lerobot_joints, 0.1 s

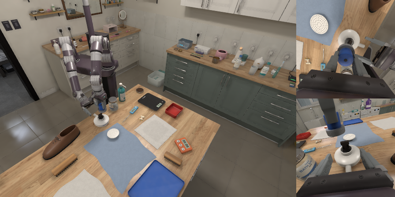R joints -38 47 75 24 137 44 24, 469 263 86, 36 88 -31, 93 -38 0, 86. L joints 20 29 25 79 0 47 146, 480 343 180, -1 -1 -100, -23 -97 1, 43. Torso joints 801. Base. Camera 1187 881 960, -74 -19 -65, -28 96 3
{"right_j1.pos": -37.9, "right_j2.pos": 46.8, "right_j3.pos": 75.1, "right_j4.pos": 23.6, "right_j5.pos": 136.7, "right_j6.pos": 44.0, "right_j7.pos": 23.8, "right_grip.pos": 92, "left_j1.pos": 20.3, "left_j2.pos": 29.3, "left_j3.pos": 25.4, "left_j4.pos": 78.8, "left_j5.pos": 0.3, "left_j6.pos": 47.2, "left_j7.pos": 146.1, "left_grip.pos": 45, "t1.pos": 800.8, "forward.pos": 0.0, "left.pos": 0.0, "turn_left.pos": 0.0}

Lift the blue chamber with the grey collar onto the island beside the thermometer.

{"right_j1.pos": -37.9, "right_j2.pos": 46.6, "right_j3.pos": 75.2, "right_j4.pos": 23.7, "right_j5.pos": 136.9, "right_j6.pos": 43.9, "right_j7.pos": 23.8, "right_grip.pos": 92, "left_j1.pos": 24.4, "left_j2.pos": 27.8, "left_j3.pos": 26.4, "left_j4.pos": 80.6, "left_j5.pos": 0.2, "left_j6.pos": 46.0, "left_j7.pos": 115.3, "left_grip.pos": 35, "t1.pos": 800.8, "forward.pos": 0.2, "left.pos": 0.0, "turn_left.pos": 0.0}
